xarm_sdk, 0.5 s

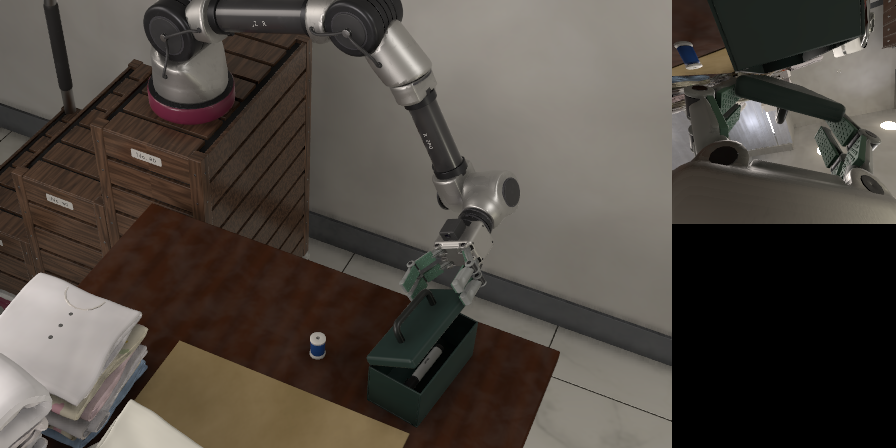R 927 -399 144, -6 -99 -14, 84 -13 53, 99. Camera 1234 -1533 1419, -29 66 -70, 90 43 3
arm.set_servo_cartesian([927.0, -399.1, 144.3, 104.9, 56.6, 8.8])
arm.set_gripper_position(754)

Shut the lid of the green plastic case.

arm.set_servo_cartesian([943.4, -400.7, 127.4, 131.3, 75.1, 33.3])
arm.set_gripper_position(690)
